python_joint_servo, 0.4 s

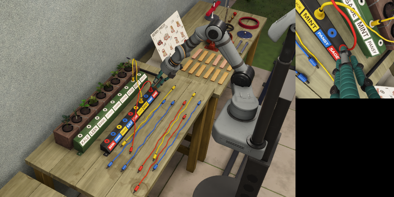R joints 66 -69 32 114 31 8 -132, 603 -90 101, 46 10 -88, 86 18 47, 28. Torso joints 755. Base. Camera -121 1398 1417, 35 -67 -66, -87 -49 3
arm.servo_j([1.144, -1.213, 0.564, 1.987, 0.544, 0.142, -2.308])
arm.gripper.move(0.028)
torso.move(0.755)
base.move(0.000, 0.000, 0.000)

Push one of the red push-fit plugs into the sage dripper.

arm.servo_j([1.101, -1.162, 0.504, 2.040, 0.502, 0.149, -2.268])
